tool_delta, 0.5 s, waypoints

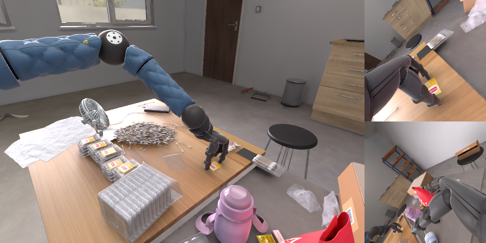R -60 244 48, 35 16 92, 92 14 -37, 96, tips 17 -13 122, 29 106 124, 6 107 125, -18 107 121. L 128 447 582, -1 100 -1, -80 -1 -61, 34, tips 24 4 124, 25 -60 124, 6 -34 87, -12 -31 78. Camera 498, 0 45 89, 100 -1 0

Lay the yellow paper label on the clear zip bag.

R500500500 L500501502500500500466t499456499i501494501m500500500r500500501
